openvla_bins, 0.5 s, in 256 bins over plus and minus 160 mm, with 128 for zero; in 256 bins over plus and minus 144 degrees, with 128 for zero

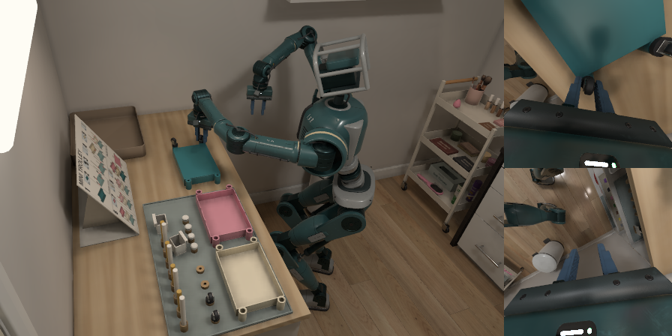R 25 -257 1800, -8 78 61, -100 -3 -9, 36. L -225 -130 1757, -7 78 63, -92 -28 25, 25. Base. Camera 1049, 7 -79 -61

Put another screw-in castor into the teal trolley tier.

128 128 128 128 128 128 83 128 128 128 125 162 156 0 128 128 128
